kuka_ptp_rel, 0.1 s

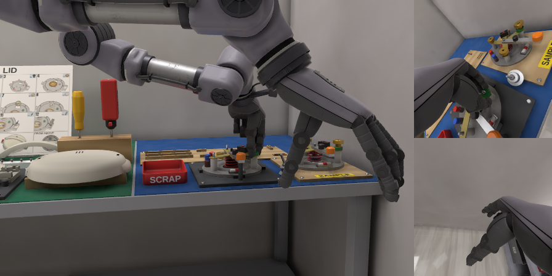R joints 28 -15 58 161 50 -170, 623 -8 113, 0 0 -100, 100 0 0, 96, tips 15 -12 123, 26 105 124, 5 106 125, -16 106 122, -40 102 103. L joints 7 9 70 -29 -76 93, 433 451 53, 0 0 -100, -6 -100 0, 19, tips 15 -25 124, 22 -60 126, 5 -60 125, -11 -40 66, -27 -38 59. Torso joints 756. Base. Camera 627 -523 253, -30 94 -17, 95 30 -1

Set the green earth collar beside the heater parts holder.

L: GRIP(18.3)
L: SET_middle({middle_x 0.0, middle_y 1.0, middle_z 0.1})
